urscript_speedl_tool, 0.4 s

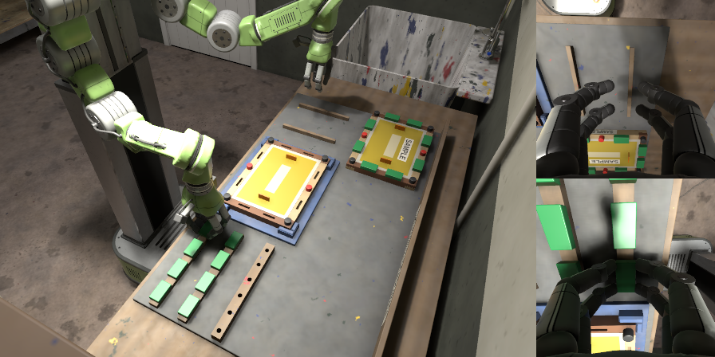R -147 775 573, 0 100 0, -89 0 45, 20, tips 19 -17 146, 18 19 146, -18 18 145, -18 -18 145. L 160 683 1076, 0 100 0, 45 0 89, 30, tips 18 23 146, 18 -23 146, -18 -23 147, -18 23 147. Base. Camera 813, 0 72 69, 100 0 0

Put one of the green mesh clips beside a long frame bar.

speedl(in_tool([-0.017, -0.002, -0.089, 0.00, 0.00, 0.00]), a=5) # right
rq_move(245) # right
set_thumb([0.000, 0.000, 0.000]) # right
set_index([0.000, 0.000, 0.000]) # right
set_middle([0.000, 0.001, 0.003]) # right
set_ring([0.000, 0.000, 0.000]) # right
speedl(in_tool([0.000, 0.000, 0.000, 0.00, 0.00, 0.00]), a=5) # left
rq_move(194) # left
set_thumb([0.000, 0.000, 0.000]) # left
set_index([0.000, 0.000, 0.000]) # left
set_middle([0.000, 0.000, 0.000]) # left
set_ring([0.000, 0.000, 0.000]) # left
set_base([0.000, 0.000, 0.000])
